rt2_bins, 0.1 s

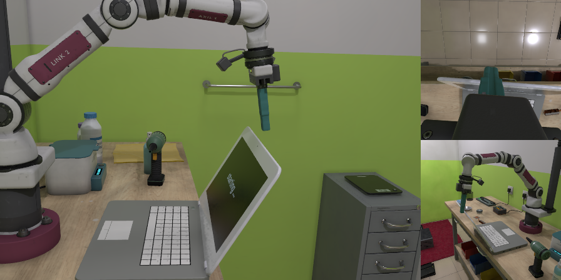R 546 36 253, 16 -2 -99, -8 -100 0, 0. Camera 285 -806 438, 15 96 -25, 99 -15 3

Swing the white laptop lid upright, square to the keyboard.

0 128 128 116 128 128 128 251
